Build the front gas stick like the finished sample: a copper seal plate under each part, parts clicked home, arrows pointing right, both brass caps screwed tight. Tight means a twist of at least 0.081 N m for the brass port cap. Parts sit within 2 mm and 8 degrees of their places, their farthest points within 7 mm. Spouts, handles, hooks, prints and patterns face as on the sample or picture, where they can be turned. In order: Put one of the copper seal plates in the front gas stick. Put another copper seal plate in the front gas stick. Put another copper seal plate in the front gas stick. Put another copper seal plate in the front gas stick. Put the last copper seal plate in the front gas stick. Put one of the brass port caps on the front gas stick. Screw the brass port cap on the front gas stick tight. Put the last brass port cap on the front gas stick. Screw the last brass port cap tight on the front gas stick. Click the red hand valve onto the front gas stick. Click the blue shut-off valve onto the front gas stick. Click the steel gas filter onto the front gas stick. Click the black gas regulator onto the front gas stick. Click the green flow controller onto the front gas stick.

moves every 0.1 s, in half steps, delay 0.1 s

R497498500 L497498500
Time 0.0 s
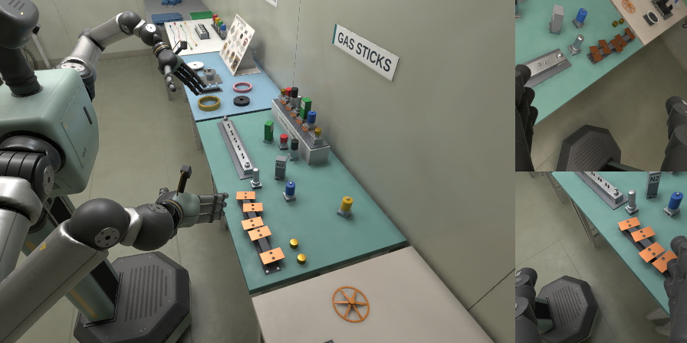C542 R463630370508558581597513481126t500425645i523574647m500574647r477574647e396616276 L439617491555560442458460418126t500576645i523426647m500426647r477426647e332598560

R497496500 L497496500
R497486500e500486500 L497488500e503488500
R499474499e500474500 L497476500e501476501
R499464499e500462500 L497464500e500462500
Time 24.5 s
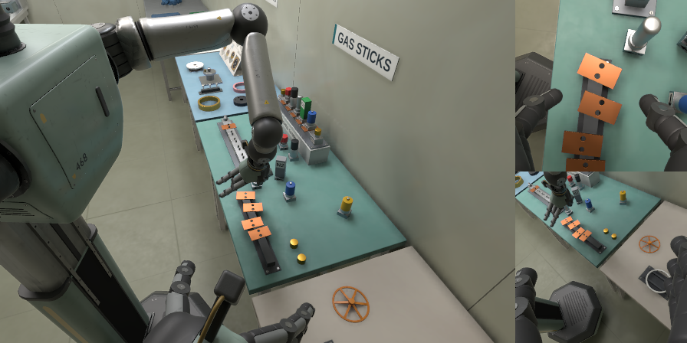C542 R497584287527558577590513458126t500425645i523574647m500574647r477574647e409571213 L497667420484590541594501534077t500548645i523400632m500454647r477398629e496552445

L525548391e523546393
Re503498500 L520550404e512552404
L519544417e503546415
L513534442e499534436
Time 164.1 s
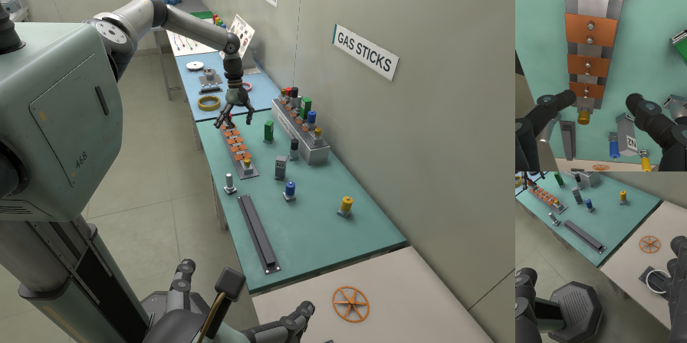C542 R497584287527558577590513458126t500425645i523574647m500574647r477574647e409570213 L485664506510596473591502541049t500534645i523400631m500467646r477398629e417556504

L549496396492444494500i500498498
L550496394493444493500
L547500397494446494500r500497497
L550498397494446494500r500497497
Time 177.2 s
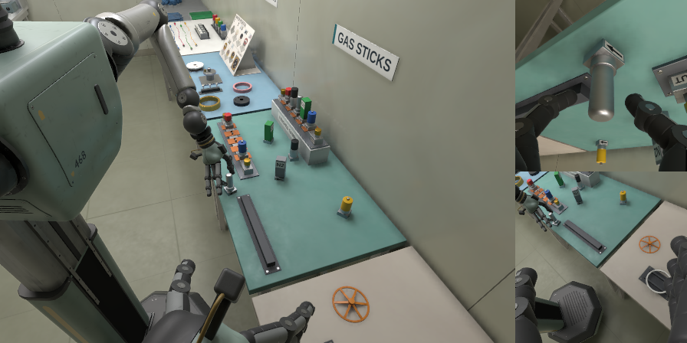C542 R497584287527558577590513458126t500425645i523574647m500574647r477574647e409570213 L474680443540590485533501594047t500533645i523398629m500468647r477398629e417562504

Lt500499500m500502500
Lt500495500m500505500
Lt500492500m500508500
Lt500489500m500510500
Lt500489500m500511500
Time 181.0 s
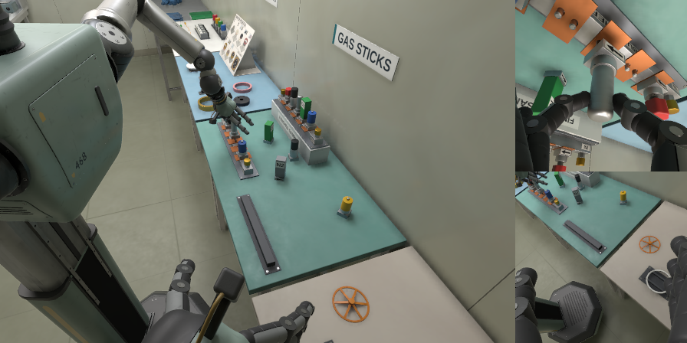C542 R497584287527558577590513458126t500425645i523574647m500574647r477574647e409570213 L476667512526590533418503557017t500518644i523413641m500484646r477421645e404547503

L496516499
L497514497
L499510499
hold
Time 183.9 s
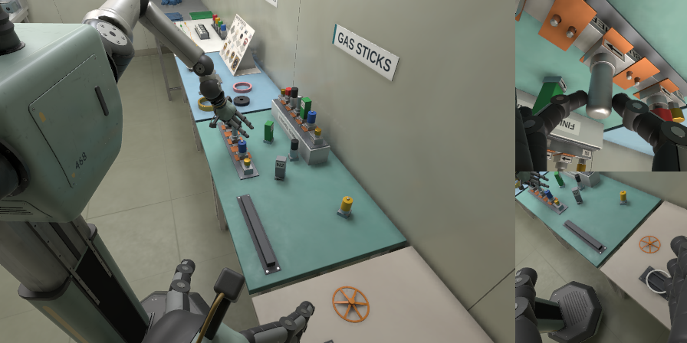C542 R497584287527558577590513458126t500425645i523574647m500574647r477574647e409570213 L476670512527590533418504558023t500520643i523413641m500479647r477421645e405549503

L517440492500516500500t500511501i500492494m500489500r500487492
L540430486500532500500i500491493m500491500r500486492
L565444481500552503500i500489492m500495500r500487491e494502500
L585464478500568503500t500503501i500491493r500489492
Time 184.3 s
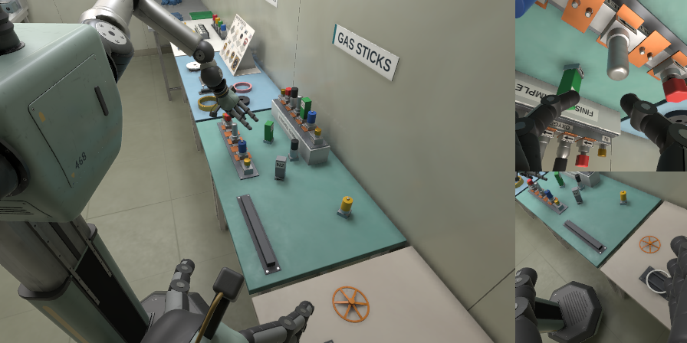C542 R497584287527558577590513458126t500425645i523574647m500574647r477574647e409570213 L482658511532590528429503570042t500529644i523405636m500470646r477407637e401544502

L598482476500576503500r500496496
L596492475501576501500i500498498r500496497
L596498475501576501500r500496497
L593502475501576501500i500498498r500493494
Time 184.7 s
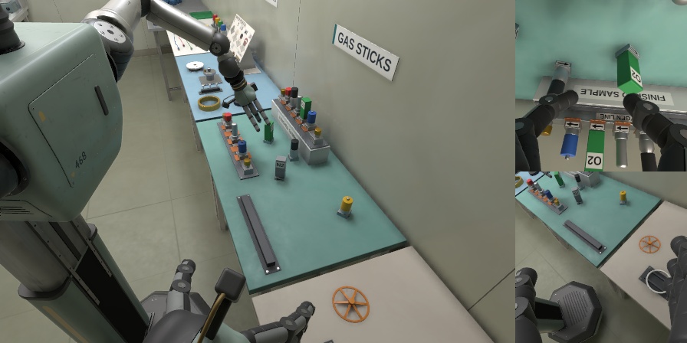C542 R497584287527558577590513458126t500425645i523574647m500574647r477574647e409570213 L506655504540592504484502599044t500532645i523399631m500470646r477402633e411551504

L593512475503576500500r500496496
L593524475503574500500r500498498
L585538478503566500500
L569544482503554500500
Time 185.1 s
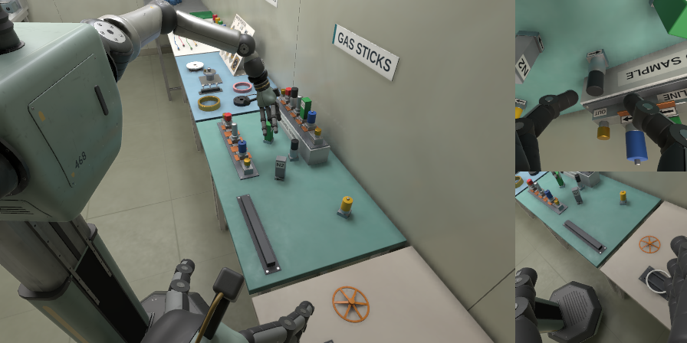C542 R497584287527558577590513458126t500425645i523574647m500574647r477574647e409570213 L524659499537592486532502595044t500532645i523399631m500470646r477398630e425562503

L548538486504538499500
L528526492504524499500
L510512496503512500500
hold
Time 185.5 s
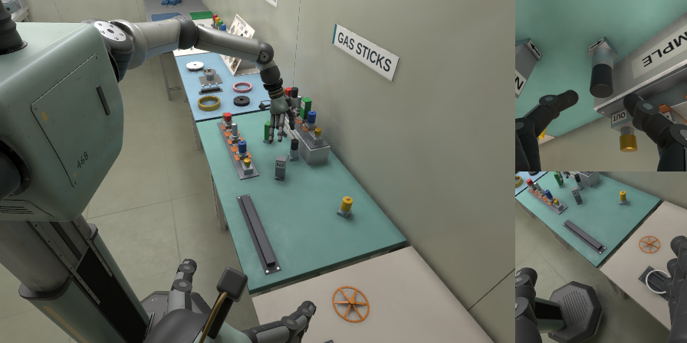C542 R497584287527558577590513458126t500425645i523574647m500574647r477574647e409570213 L534666496532592478556501583044t500532645i523399631m500470646r477398630e441572498

hold
hold
L507512496499500499500
L516526490
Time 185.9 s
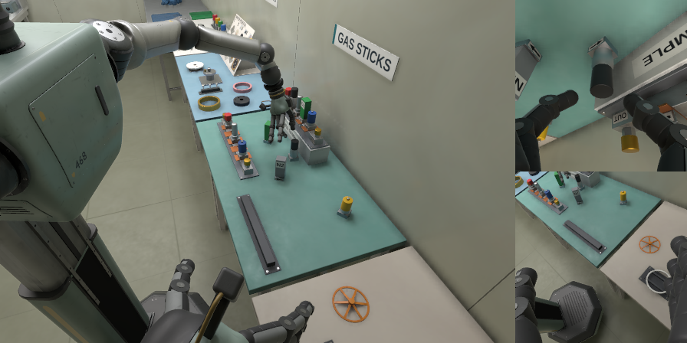C542 R497584287527558577590513458126t500425645i523574647m500574647r477574647e409570213 L534666496532592478556500583044t500532645i523399631m500470646r477398630e441572498

L520538486
L520542486500500500500
L514540489
L509528492e521514487
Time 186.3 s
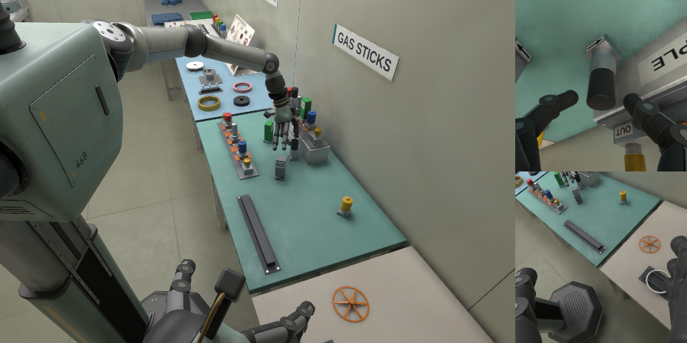C542 R497584287527558577590513458126t500425645i523574647m500574647r477574647e409570213 L538675493532592477556501583044t500532645i523399631m500470646r477398630e447577495

L504514496e514504492
L500502497
hold
L497498500
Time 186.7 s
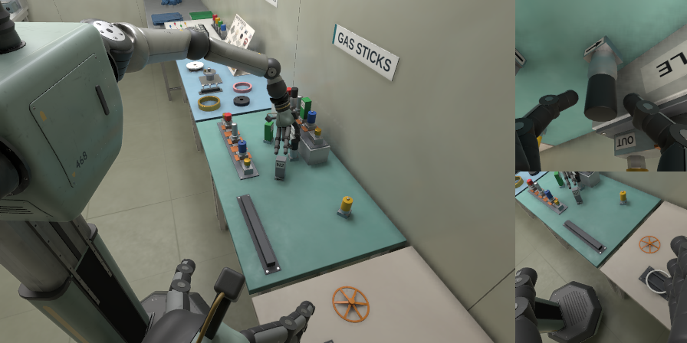C542 R497584287527558577590513458126t500425645i523574647m500574647r477574647e409570213 L539678492532592477556501583044t500532645i523399631m500470646r477398630e449579493

Lt500498500i500498498m500501501
Lt500495500m500504501
Lt500491500m500508500
Lt500489500m500510500
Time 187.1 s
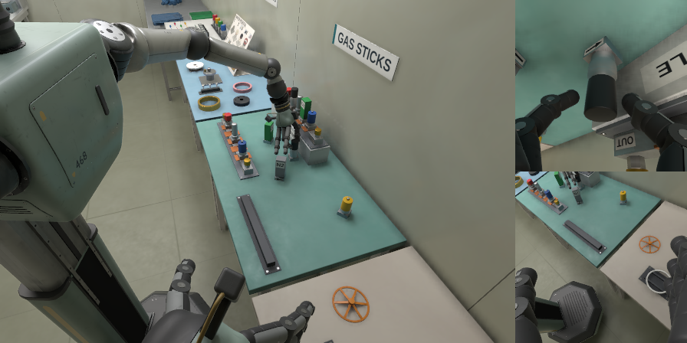C542 R497584287527558577590513458126t500425645i523574647m500574647r477574647e409570213 L539678493532592477556501583040t500529645i523400631m500472647r477398630e449579493

Lt500495500m500506500
Lt500500499m500505500
Lt500493498i500498498m500510497
Lt500480493i500501500m500527488r500505504
Lt500470486i500504503m500540477r500506505
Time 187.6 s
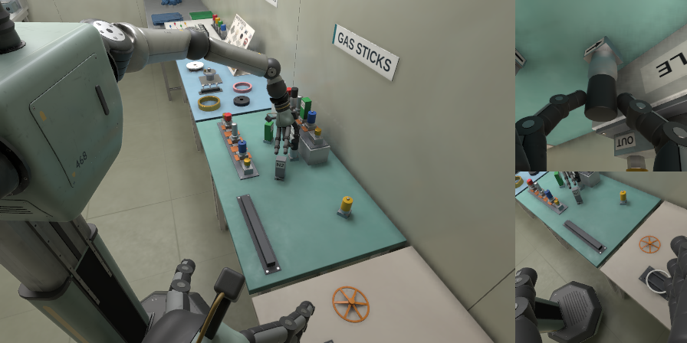C542 R497584287527558577590513458126t500425645i523574647m500574647r477574647e409570213 L539678492532592477556501583027t500524645i523400632m500479647r477398630e449579493

Lt500469485i500506504m500541476r500506505
L499494499t500471486i500505503m500540477r500506505
L497478497t500472487i500502502m500539478r500507505
L494458500500496500500t500473488m500539479r500507505
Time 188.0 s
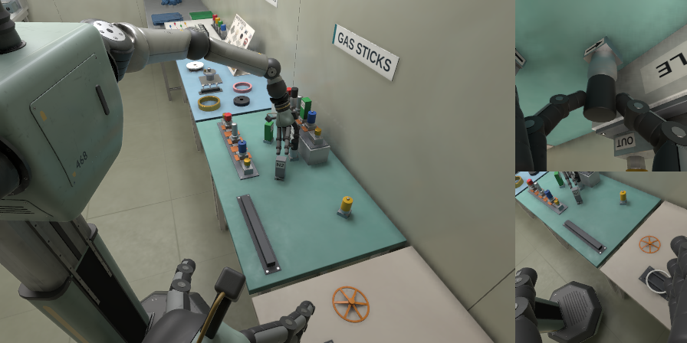C542 R497584287527558577590513458126t500425645i523574647m500574647r477574647e409570213 L539678492532592477556501583025t500522644i523411640m500479646r477405636e449579493

L484434507503480494500i500499499r500507504
L467420513506460489500m500538479r500507504
L450426518507440482500t500474488i500502501r500507504
L439440521509424475500i500504502r500507504
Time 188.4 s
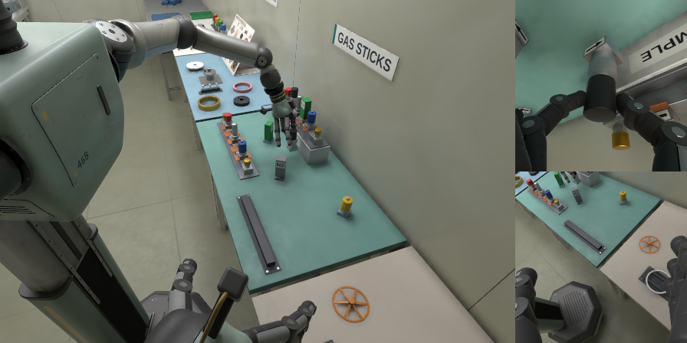C542 R497584287527558577590513458126t500425645i523574647m500574647r477574647e409570213 L536665495541591488538496593025t500522644i523411640m500479646r477414641e439572499

L435452519504416473500i500505503m500538480
L438460519497416475500
L440466522493418482500i500504502
L440468525490418487500
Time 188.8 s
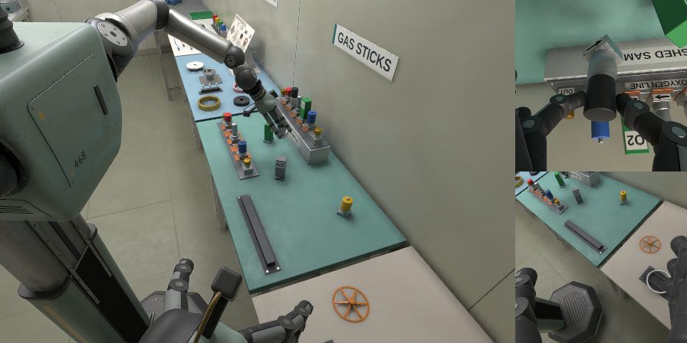C542 R496584287527558577590513458126t500425645i523574647m500574647r477574647e409570213 L522655501554582521476492597025t500522644i523416643m500479646r477420644e420558504

L440466525489420489500
L439464527489418489500i500502501r500501500
L439466527487420490500
L440466528487420490500
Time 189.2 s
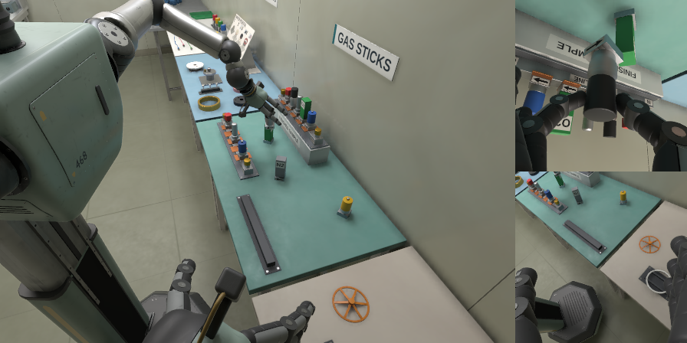C542 R497584287527558577590513458126t500425645i523574647m500574647r477574647e409570213 L508648508539580545421505561025t500522644i523419644m500479646r477421645e417555504

L439466529487418490500t500474489i500502501r500501500
L443466528490422490500
L462478518494448494500
L480490508496474499500
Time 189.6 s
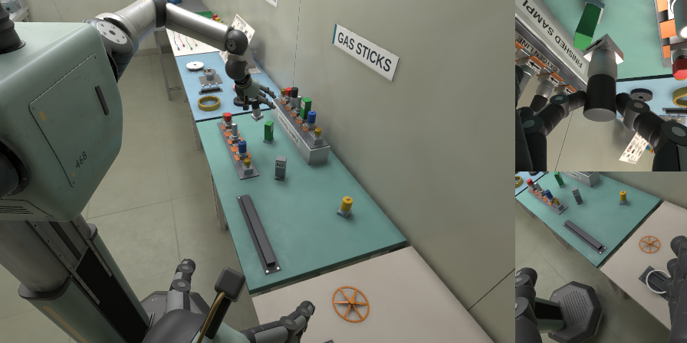C542 R497584287527558577590513458126t500425645i523574647m500574647r477574647e409570213 L498642514521581555402514516025t500522644i523420645m500479646r477422645e420557504

L489496503497488500500
L490496501500490500500
L490496501500492500500
L491494503499492499500
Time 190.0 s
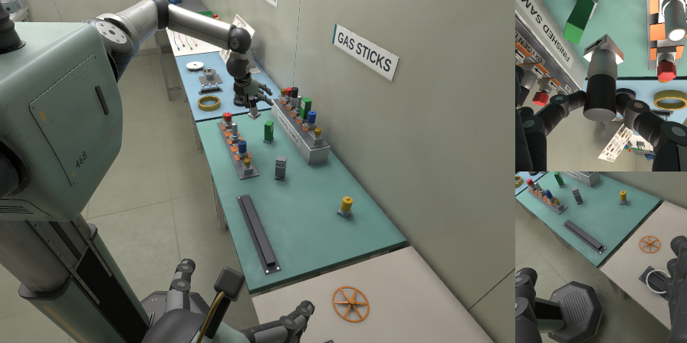C542 R497584287527558577590513458126t500425645i523574647m500574647r477574647e409570213 L496641515516582555401515506025t500522644i523421645m500479646r477422645e422558503

L494494503499492499500
L493494501499492499500e506502500
L490494501500492500500
L489494503500490500500
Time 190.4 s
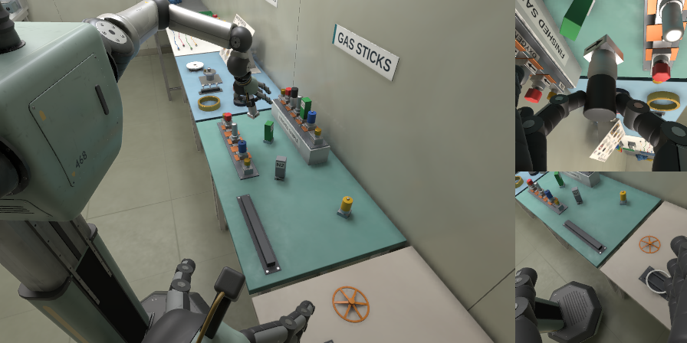C542 R497584287527558577590513458126t500425645i523574647m500574647r477574647e409570213 L495641515513582555401516500025t500522644i523421645m500479646r477422645e422558503

Re500500500 L494496500500492500500e516478499
Re500500500 L496494499500492500500e520474497
L494496497500490500500e521470496
L496492499499488499500e524468496
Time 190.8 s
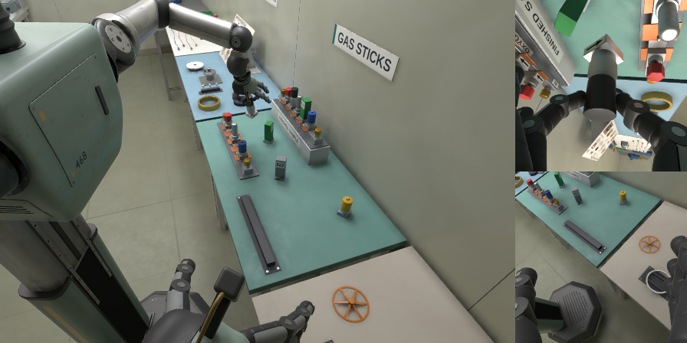C542 R497584287527558577590513458126t500425645i523574647m500574647r477574647e409570213 L493641517511583555401516495025t500522644i523421645m500479646r477422645e423557503

L499488496499488499500e524470496
L499492493497488497500e524474496
L496498496497488497500e514484497
L494496500500490497500e507494499
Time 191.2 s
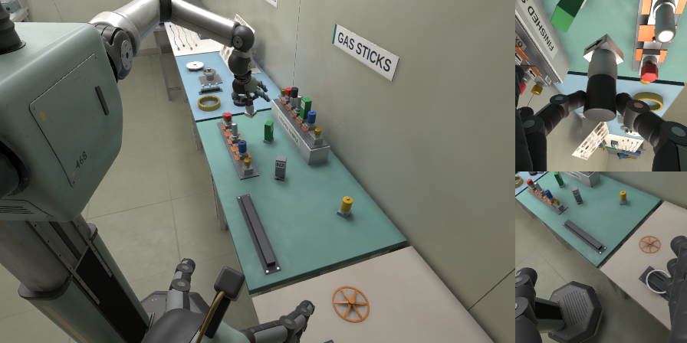C542 R497584287527558577590513458126t500425645i523574647m500574647r477574647e409570213 L492641517507583555402517487025t500522644i523421645m500479646r477422645e425552503

L493494501500492497500
L477502508493474499500e517474494
L463512520486450500500e535446487
L456524524480434503500e550442482
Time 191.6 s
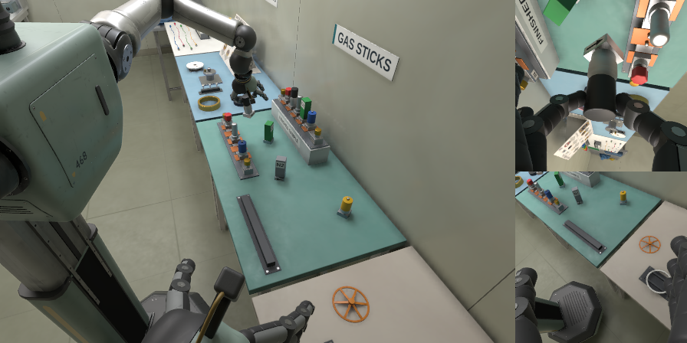C542 R497584287527558577590513458126t500425645i523574647m500574647r477574647e409570213 L489642519500585552406517471025t500522644i523421645m500479646r477422645e427550502

L455542525473426507500e568450475
L456556527472426508500e569478476
L459562527480434506500
L462562521490444504500
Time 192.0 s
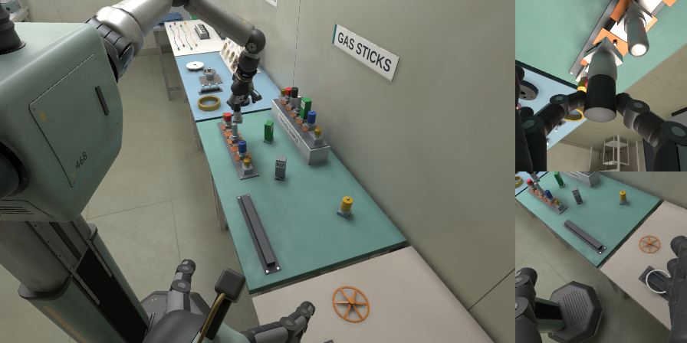C542 R497584287527558577590513458126t500425645i523574647m500574647r477574647e409570213 L479653524472592528435504424025t500522644i523421645m500479646r477422645e440540498

L469546514496460501500t500475489m500537480
L479526507499474499500
L487510501
L496500499500496500500
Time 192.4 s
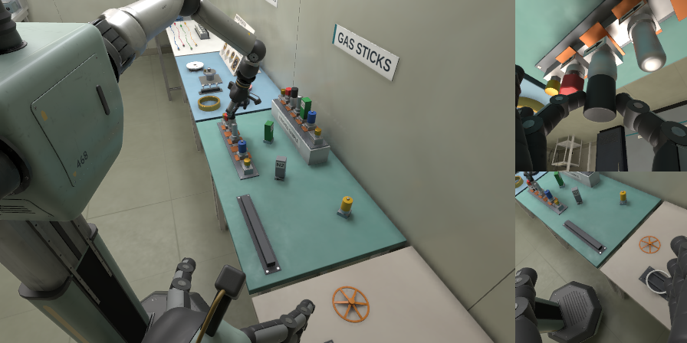C542 R497584287527558577590513458126t500425645i523574647m500574647r477574647e409570213 L473662527465592517457501410025t500522644i523421645m500479646r477422645e446546497

hold
L499494499
L496496499
L493504501503500500500
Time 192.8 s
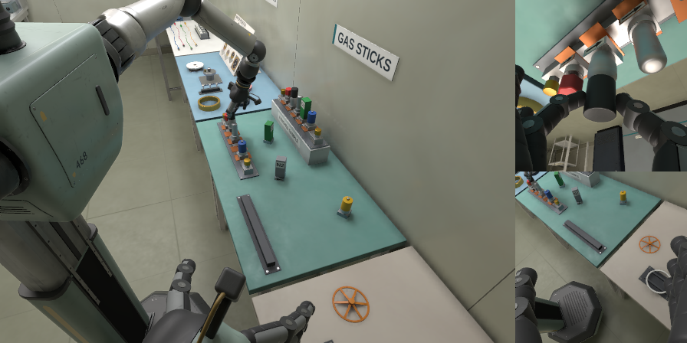C542 R497584287527558577590513458126t500425645i523574647m500574647r477574647e409570213 L473662527465592517458500409025t500522644i523421645m500479646r477422645e446547497

L490510501503498500500
L492512500
L496514499
L499516499
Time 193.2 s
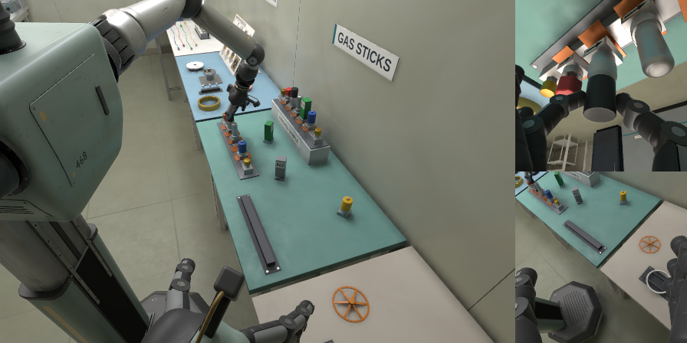C542 R497584287527558577590513458126t500425645i523574647m500574647r477574647e409570213 L472665528464592517459501409025t500522644i523421645m500479646r477422645e447548497

L499512499
L499506499
hold
hold
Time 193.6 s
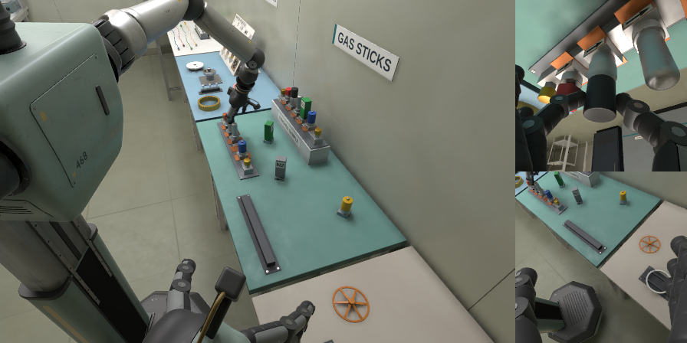C542 R497584287527558577590513458126t500425645i523574647m500574647r477574647e409570213 L472668528464592518459502409025t500522644i523421645m500479646r477422645e448549496

hold
L497496500
L497494500
L496492499
L496494499
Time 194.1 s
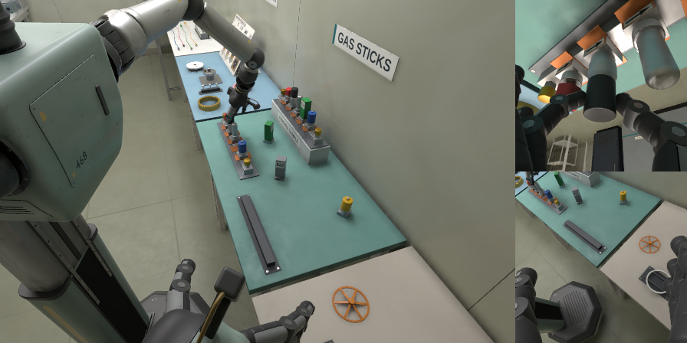C542 R497584287527558577590513458126t500425645i523574647m500574647r477574647e409570213 L472668528464592518459501409025t500522644i523421645m500479646r477422645e448549496

L496498499
L497504497
L499508499
L497514500
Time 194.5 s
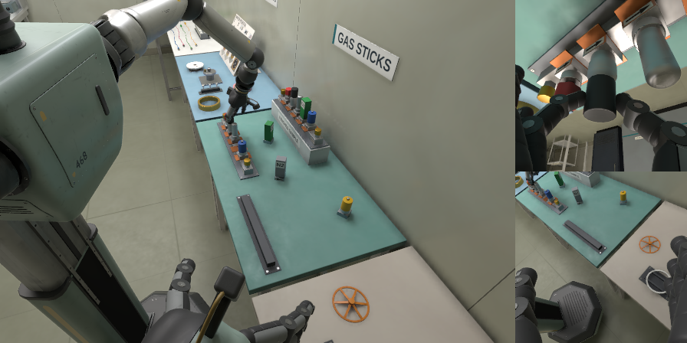C542 R497584287527558577590513458126t500425645i523574647m500574647r477574647e409570213 L472668528464592518459502409025t500522644i523421645m500479646r477422645e448549496

hold
Lt500475489m500539479
L493512501t500474489m500540478
hold
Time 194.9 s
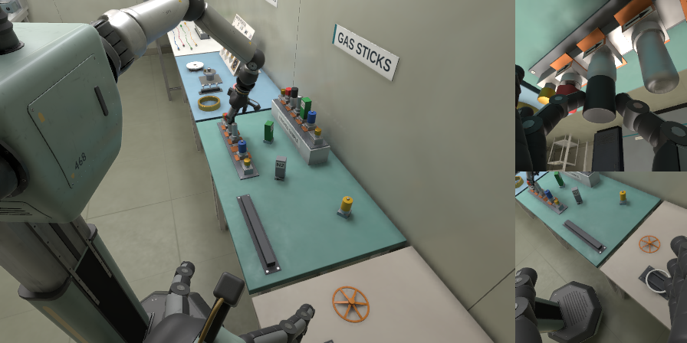C542 R497584286527558577590513458126t500425645i523574647m500574647r477574647e409570213 L472669528464592518459502409024t500521644i523421645m500479646r477422645e449550496

L493508501
L493494501
L491480503
L491478503
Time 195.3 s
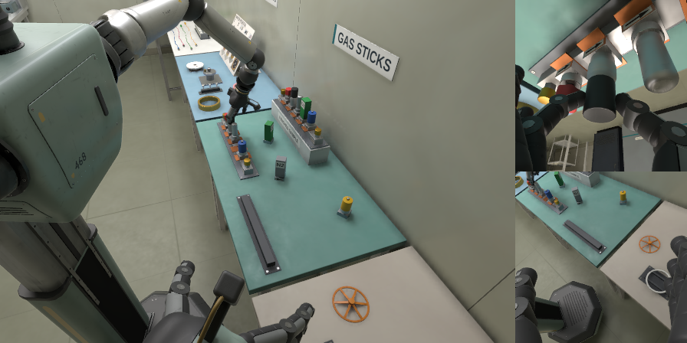C542 R497584287527558577590513458126t500425645i523574647m500574647r477574647e409570213 L472668528465592518459502409025t500521644i523421645m500479646r477422645e449550496

hold
L492484500m500536480
L492490500t500474488m500534482
L492496500t500475489m500533483
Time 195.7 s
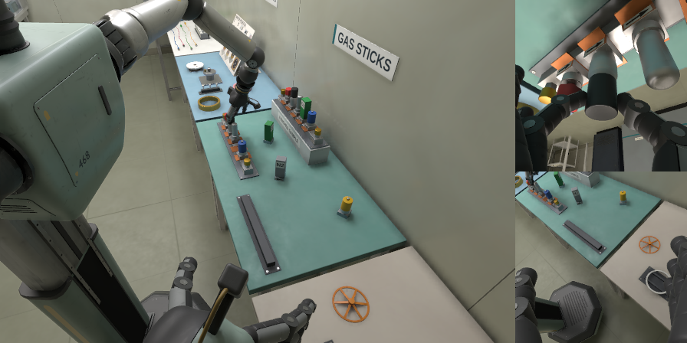C542 R497584287527558577590513458126t500425645i523574647m500574647r477574647e409571213 L472668528465592517459501409025t500523645i523421645m500480646r477422645e447549497

L492502500t500477490m500532484
Lm500531485
Lt500478491m500532485
L491502503t500477491m500533484
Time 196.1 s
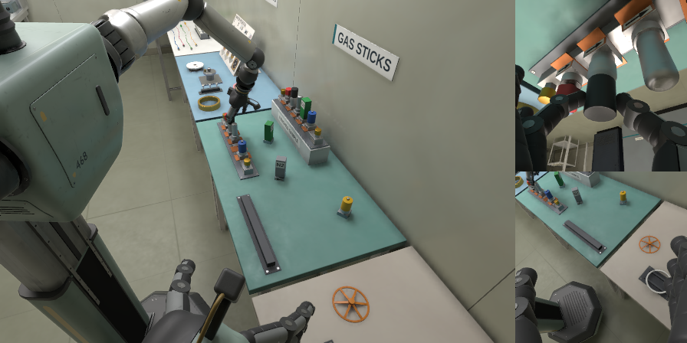C542 R497584287527558577590513458126t500425645i523574647m500574647r477574647e409570213 L472668528465592518459502409025t500522645i523421645m500479646r477422645e448549496

Lt500477490m500534483
hold
hold
L491506503
L491512503
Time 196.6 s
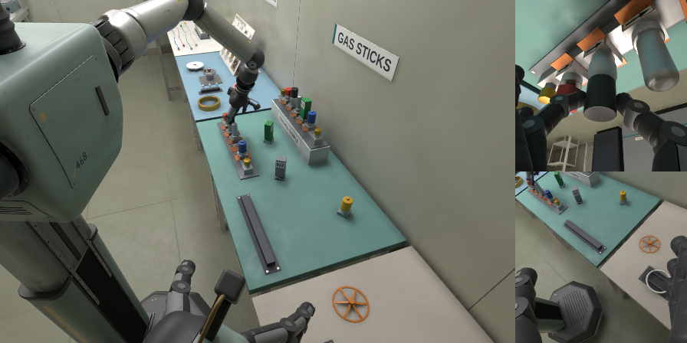C542 R497584287527558577590513458126t500425645i523574647m500574647r477574647e409570213 L472668528465592518459502409025t500522645i523421645m500479646r477422645e449550496

L491516503
L493522501t500476490m500535482
L491526503t500474488m500538480
L491528503t500472487m500541478
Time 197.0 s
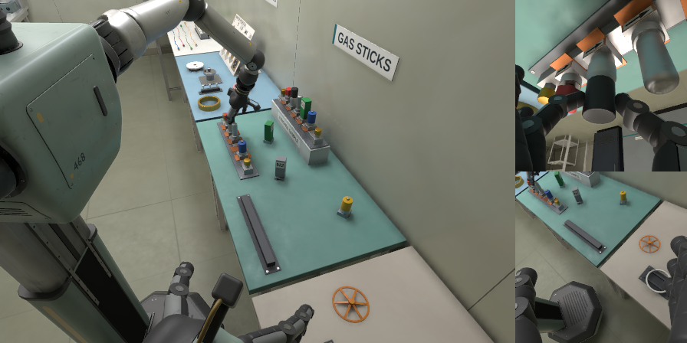C542 R496584286527558577590513458126t500425645i523574647m500574647r477574647e409570213 L472669527464592518459502409025t500521644i523421645m500479645r477422645e450550496

L493526504t500470485m500545474
L493522504t500469484m500546472
L491512506m500547471
L491502506
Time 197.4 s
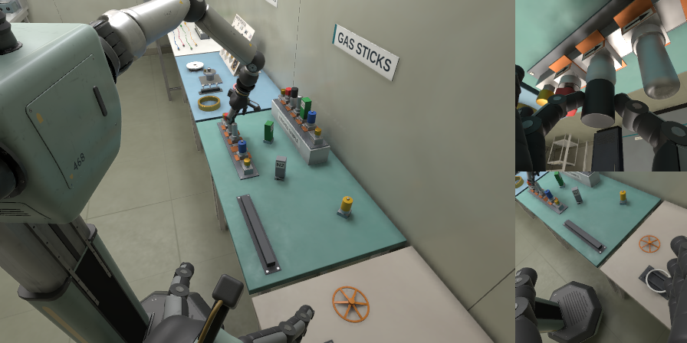C542 R497585286527558577590513458126t500425645i523574647m500574647r477574647e409570213 L472670527464592518459502409024t500520643i523421645m500478645r477422645e451551495

L490492504
L490484504
L490484504
Lm500545472
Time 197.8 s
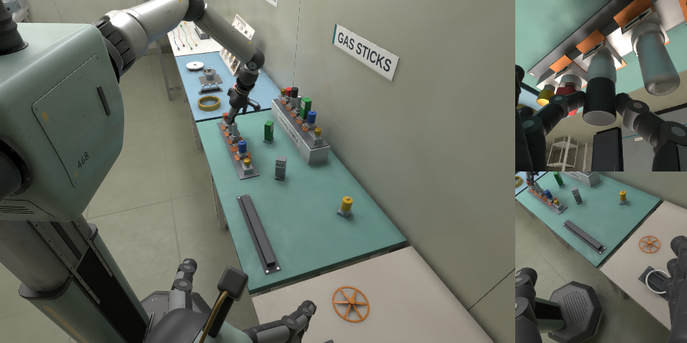C542 R497584287527558577590513458126t500425645i523574647m500574647r477574647e409570213 L472669528465592517459501409024t500521644i523421645m500480646r477422645e448550496

hold
Lt500469485m500544474
L491488503t500476490m500535483
L491490503t500492497m500513496
Lt500500499m500499500
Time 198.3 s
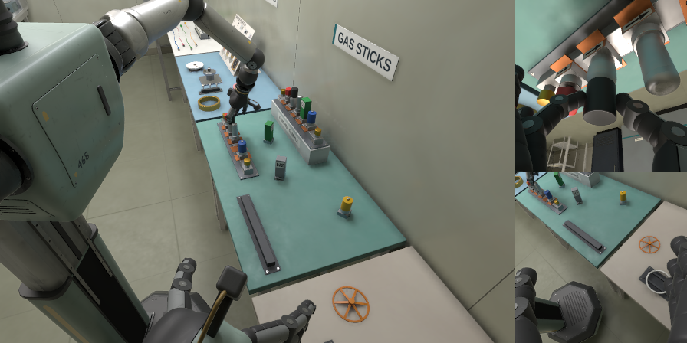C542 R497584287527558577590513458126t500425645i523574647m500574647r477574647e409570213 L472669528465592517459501409025t500522644i523421645m500479646r477422645e448550496

Lt500500499
Lt500500499
Lm500500499
L499494501t500502500m500498499
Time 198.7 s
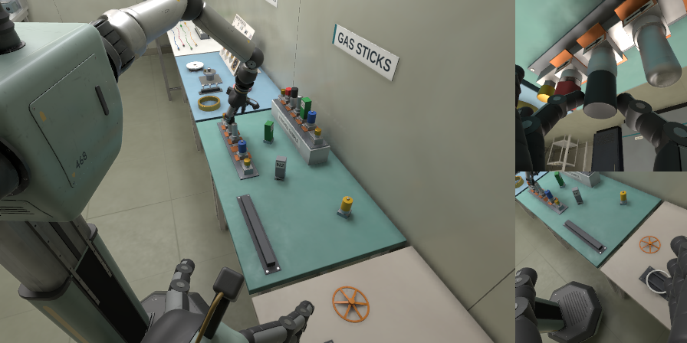C542 R497584287527558577590513458126t500425645i523574647m500574647r477574647e409570213 L471668528464592518459502409029t500524644i523421645m500477646r477422645e448549496

L499478499t500507501i500492496m500494500r500492496
L503460497500504500500t500510501i500486492m500493501r500486492
L521454493500528497500t500508501i500487492r500486492
L541458487499554496500t500504500i500489493r500487492
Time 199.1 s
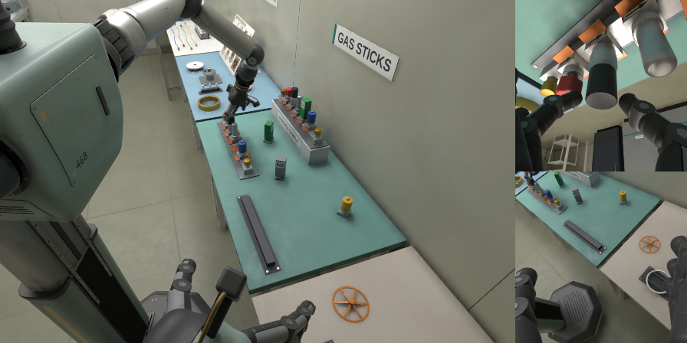C542 R497584287527558577590513458126t500425645i523574647m500574647r477574647e409570213 L472664528465592518458501409039t500529645i523414641m500472646r477415642e446548497

L559476483496572496500t500501500i500491493m500499500r500490493e504470493
L569492482493582496500i500491493r500491493e513474490
L574500481493588496500e511480492
L572504482493588496500e511482492
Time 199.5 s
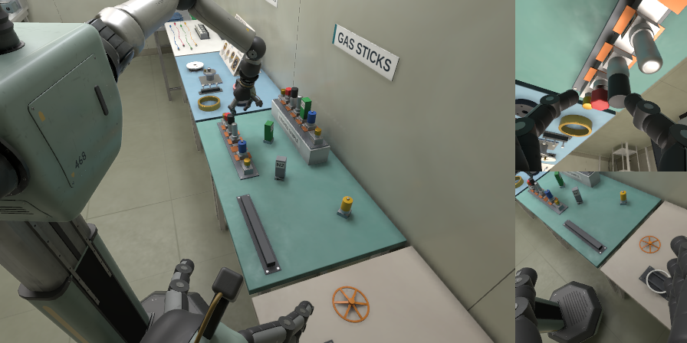C542 R497584287527558577590513458126t500425645i523574647m500574647r477574647e409570213 L486659525482594529415500447045t500533645i523400631m500470647r477400631e445541496

L572506482492588497500e514488492
L571508483493588499500i500499499r500499499e518492490
L564514485493578499500e521498490
L558518488494568500500
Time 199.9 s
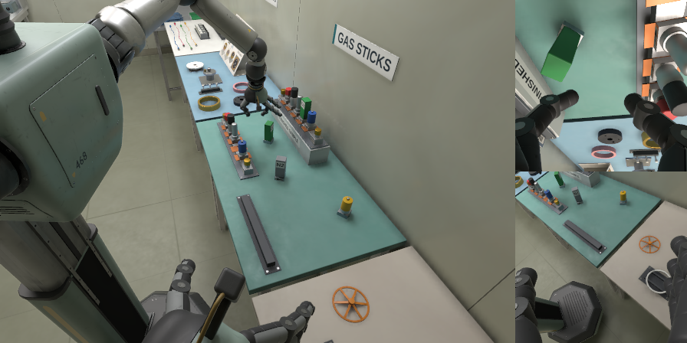C542 R497584287527558577590513458126t500425645i523574647m500574647r477574647e409570213 L503661521502596529400500509045t500533645i523398630m500470647r477398629e449539494

L542516492496552501500
L527512493497534500500
L513506496499518499500
hold
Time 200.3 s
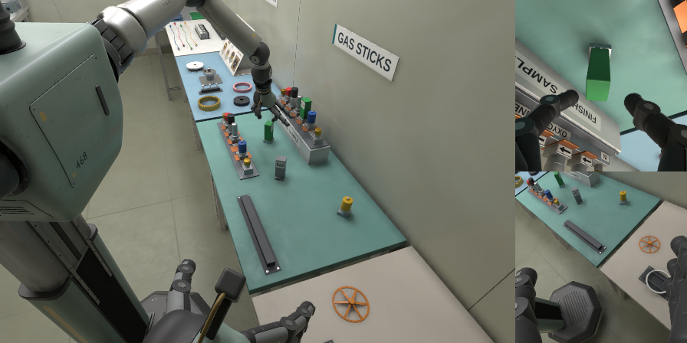C542 R497584287527558577590513458126t500425645i523574647m500574647r477574647e409570213 L511664520510597524408499540045t500533645i523397629m500470647r477398629e453539492

hold
hold
hold
hold
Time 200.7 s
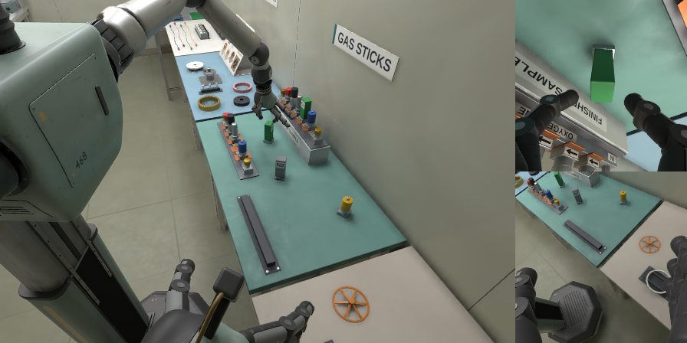C542 R497584287527558577590513458126t500425645i523574647m500574647r477574647e409570213 L512665519511597524409500542045t500533645i523397629m500470647r477398629e453540492

L499510507499498499500
L501524516499496499500
L501536518499496499500
L504542516
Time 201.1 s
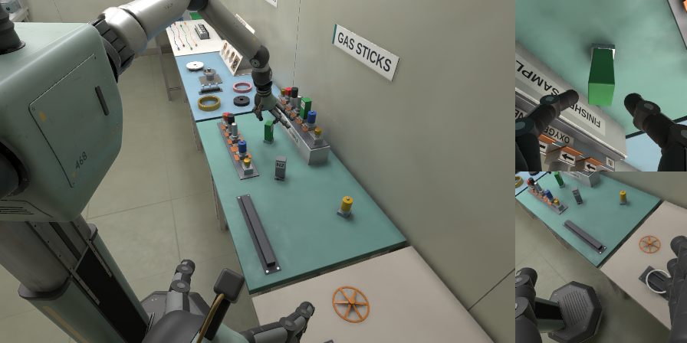C542 R497584287527558577590513458126t500425645i523574647m500574647r477574647e409570213 L512668522511597523409501541045t500533645i523397629m500470647r477398629e454542492

L503540511
L504528507500500497500
L500512503
hold
